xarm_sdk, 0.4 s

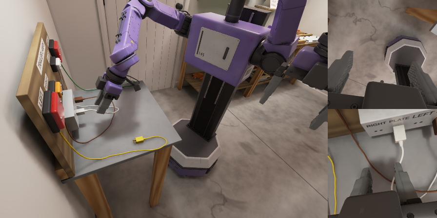R 674 -119 878, 47 -17 -87, -34 -94 0, 39. L 455 368 1085, 0 0 -100, 0 -100 0, 94. Base. Camera 853 338 1289, -58 -48 -66, -70 71 10
right.set_servo_cartesian([674.2, -119.0, 877.8, -180.0, -30.0, -19.8])
right.set_gripper_position(350)
left.set_servo_cartesian([454.5, 368.2, 1084.8, -180.0, 0.0, 0.0])
left.set_gripper_position(850)
base.move(0.0, 0.0, 0.0)

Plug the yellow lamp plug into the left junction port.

right.set_servo_cartesian([623.3, -20.0, 863.4, -180.0, -30.0, -22.8])
left.set_servo_cartesian([454.7, 368.2, 1084.7, -180.0, 0.0, 0.0])
base.move(0.2, 0.0, 0.0)
